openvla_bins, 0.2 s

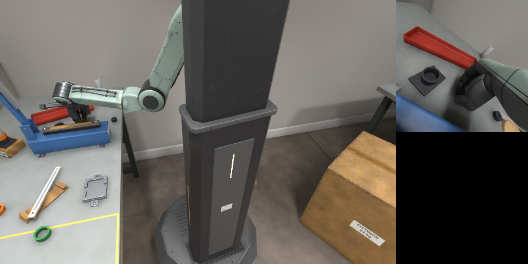R -558 -45 1122, -2 77 64, -23 -63 74, 21, tips 19 34 148, 31 73 149, 8 76 150, -14 52 67. Base. Camera 1508, 0 -76 -65

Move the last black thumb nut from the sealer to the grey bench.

128 126 126 128 126 131 63 128 123 128 128 132 128 128 133 128 128 127 129 128 128 128
